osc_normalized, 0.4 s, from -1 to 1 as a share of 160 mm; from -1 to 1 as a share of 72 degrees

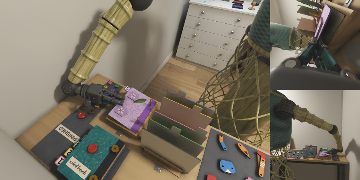R 706 -183 862, -80 58 -15, 9 -14 -99, 2. Base. Camera 834 220 1375, -31 -62 -72, -91 42 3

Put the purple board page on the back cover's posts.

[0.006, -0.009, 0.008, -0.014, -0.007, 0.004, 1.00, 0.000, 0.000, 0.000]
